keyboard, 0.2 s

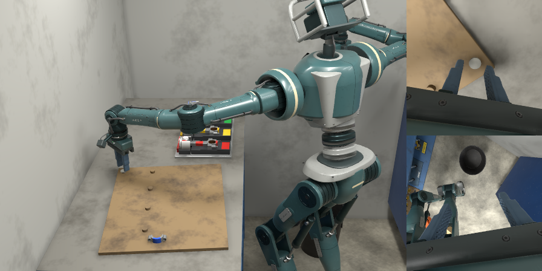R 567 842 2119, 0 100 0, 82 -1 57, 80. L -339 982 1577, 0 100 0, -64 0 77, 36. Base. Camera 1025, -2 48 88, 100 4 0

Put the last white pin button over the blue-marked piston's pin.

L> a1 f12
